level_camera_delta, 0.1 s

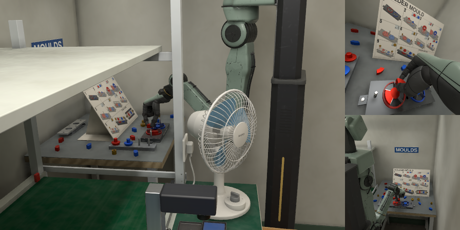R -125 506 1638, -17 98 -12, -76 -5 65, 3, tips 20 41 148, 22 71 150, 8 54 76, -13 52 67. Base. Camera 1371, -1 27 96, 100 3 0

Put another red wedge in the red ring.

R500503499500503499497t501508498i501492497m500500500r500500500
